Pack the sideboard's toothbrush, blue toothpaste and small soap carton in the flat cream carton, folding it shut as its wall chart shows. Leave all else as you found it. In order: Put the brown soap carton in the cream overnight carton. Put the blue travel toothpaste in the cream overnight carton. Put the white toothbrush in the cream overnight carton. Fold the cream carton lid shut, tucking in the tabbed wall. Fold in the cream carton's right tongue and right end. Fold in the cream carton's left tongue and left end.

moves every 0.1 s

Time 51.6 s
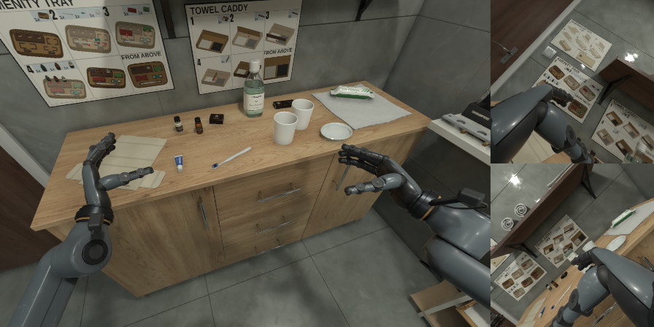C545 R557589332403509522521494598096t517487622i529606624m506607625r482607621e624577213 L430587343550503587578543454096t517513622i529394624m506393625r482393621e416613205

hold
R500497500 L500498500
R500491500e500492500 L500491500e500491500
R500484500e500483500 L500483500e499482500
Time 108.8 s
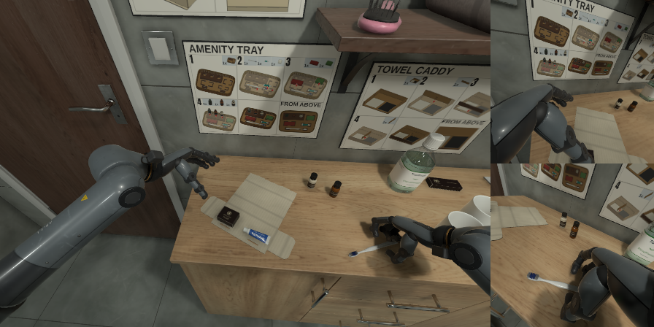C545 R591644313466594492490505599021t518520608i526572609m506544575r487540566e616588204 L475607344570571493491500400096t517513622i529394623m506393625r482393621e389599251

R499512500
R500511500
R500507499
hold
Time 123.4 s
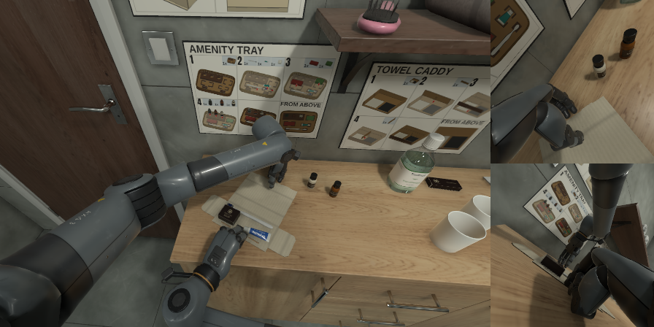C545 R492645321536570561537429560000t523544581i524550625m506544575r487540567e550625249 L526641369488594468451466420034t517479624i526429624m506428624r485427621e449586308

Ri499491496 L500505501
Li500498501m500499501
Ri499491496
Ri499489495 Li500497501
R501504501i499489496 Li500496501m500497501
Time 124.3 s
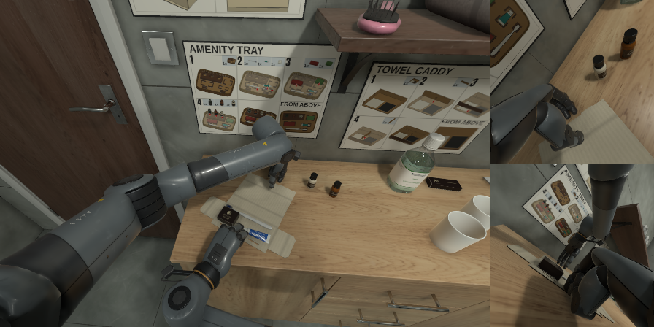C545 R492643321537571560537429560000t523544581i523540621m506544575r487540567e550625247 L527641369488594468451467420033t517479624i526430625m506429624r485427621e449586308

R505502507i500505502 Li501494501
R503506504i501507503 Li501493501
R501508502 Lm500495502
R500508502i500504502 Li501492501
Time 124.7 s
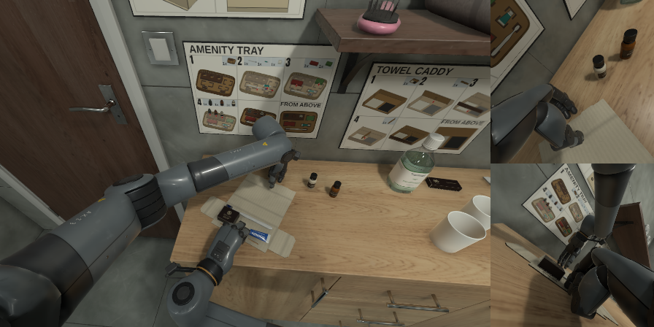C545 R493644323537570561537429560000t523544581i523546623m506544575r487540567e550625247 L527641369488594468451467420034t517479624i526429625m506429625r485427621e449586308

R501507502i500505502 Lm500495501
Ri500503501
Ri500501500
hold
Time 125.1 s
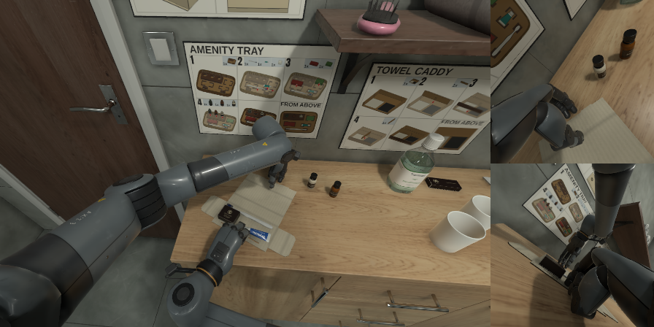C545 R493645323536570561537429560000t523544581i524550624m506544575r487540567e550625247 L527641369488594468451467420035t517479624i526428625m506427625r485427621e449586309

Ri500501501 Li501494500
Ri500496499 L498505499
Ri500494498 L496503497
L495502496499499501500
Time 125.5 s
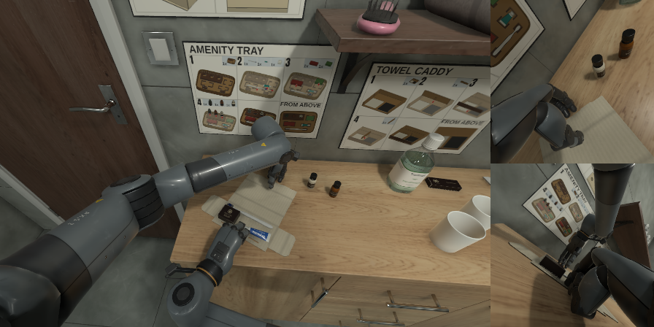C545 R493645323536570561537429560000t523544581i524550625m506544575r487540567e550625247 L526641368488594469451467419039t517479624i526423625m506425625r485427621e448586308

Ri499494498 L494502496
L496502498499499500500i500500501
Ri499494497 L497502499498499500500i500502500m500501500
L498499500497499501500i500505500m500503500
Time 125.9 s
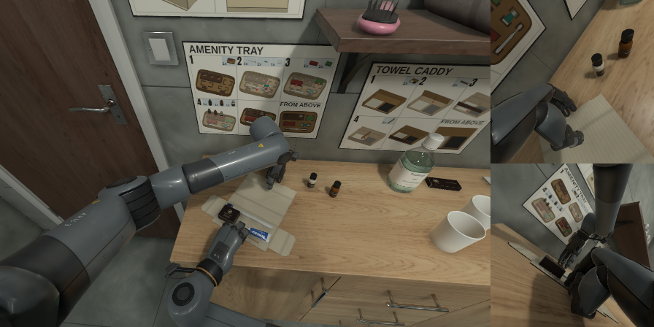C545 R493645323536570561537429560000t523544581i524549624m506544575r487540567e550625247 L525640367489594468452466419040t517479624i526423625m506422626r485427621e446587308

Ri499494497 L498495500497500502500
Ri500498499 L499490500496500503500i500503500m500506499
Ri499493497 L498486500496500503500i500502500m500508498
L498484498496499502500m500509498
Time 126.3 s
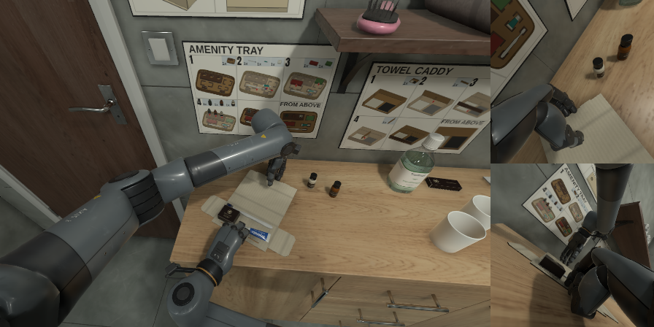C545 R493645323536570561537429560000t523544581i524549624m506544575r487540567e550625247 L524635367486592463453461421039t517479624i526427625m506421626r485427621e448584309

Ri499491497 L497483496496499502500m500510498
Ri499491496 L495481493497500502500m500511497
Ri499493497 L494481491m500512497
Ri499491496 L492482488m500513497
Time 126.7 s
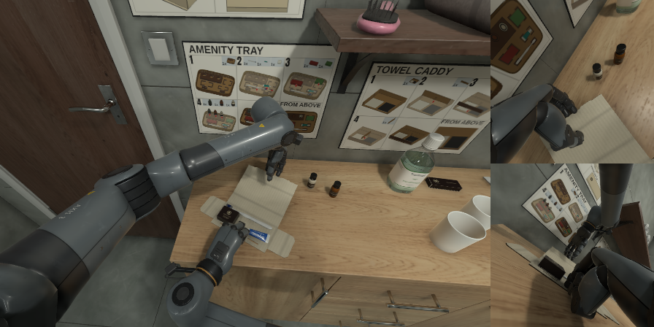C545 R493645323536570561537429560000t523544581i523546623m506544575r487540567e550625247 L523627365485591462453459422038t517479624i526428625m506423625r485427621e446582310

Ri499493497 L492485487500499500500m500512497
Ri499492496 L497494497500499500500m500513497
Ri499491496 L505503510500500500500m500511497
Ri499491495 L509511517500500499500
